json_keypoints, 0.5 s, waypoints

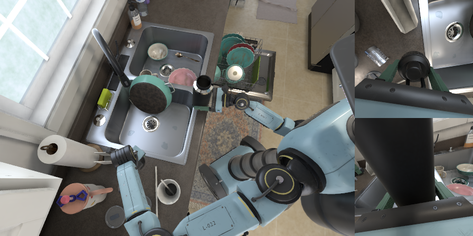R 446 162 1003, 64 73 -22, 75 -66 0, 84. L 331 567 1002, 3 2 -100, 37 -93 -1, 73. Camera 161 431 1833, 29 -15 -95, -52 -85 -3
{"right": {"points": [368.5, 73.8, 1029.7, 406.5, 196.0, 1003.2, 484.6, 127.8, 1003.6]}, "left": {"points": [327.9, 564.8, 1122.2, 348.5, 523.9, 1001.9, 314.1, 610.1, 1002.5]}}

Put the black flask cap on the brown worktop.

{"right": {"points": [368.1, 73.5, 1030.7, 410.0, 192.4, 1004.3, 480.4, 131.0, 1004.7]}, "left": {"points": [324.5, 584.3, 1051.6, 341.2, 546.0, 931.6, 311.7, 623.9, 931.6]}}
